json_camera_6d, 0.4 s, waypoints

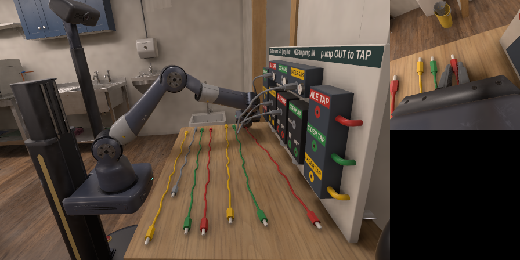R 261 -26 1118, 13 41 90, 99 -7 -11, 17. Base. Camera 404, -10 -94 -34
{"arm": {"position": [0.261, -0.026, 1.118], "rotation": [-0.013, -0.912, 0.410, 0.991, -0.065, -0.113], "gripper": 0.017}, "base": [0.000, 0.000, 0.000]}

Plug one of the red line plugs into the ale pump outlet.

{"arm": {"position": [0.133, -0.081, 1.049], "rotation": [0.246, -0.909, 0.335, 0.885, 0.069, -0.461], "gripper": 0.000}, "base": [0.000, 0.000, 0.000]}
